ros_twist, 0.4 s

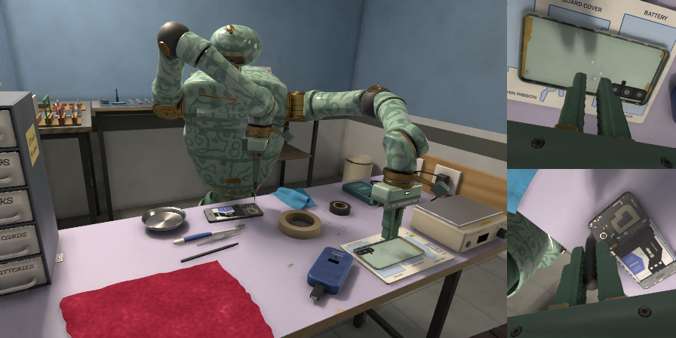R 452 57 95, 1 -1 -100, 98 -20 1, 11. L 691 351 53, 8 1 -100, 39 -92 2, 12. Base. Camera 1282 -34 419, -94 9 -34, 8 100 5

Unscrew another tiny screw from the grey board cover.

right_twist: {linear: {x: 0.000, y: -0.001, z: -0.007}, angular: {x: 0.00, y: 0.00, z: 0.00}}
right_gripper: {position: 0.000}
left_twist: {linear: {x: 0.000, y: 0.000, z: 0.000}, angular: {x: 0.00, y: 0.00, z: 0.00}}
left_gripper: {position: 0.012}
cmd_vel: {linear: {x: 0.000, y: 0.000}, angular: {z: 0.000}}
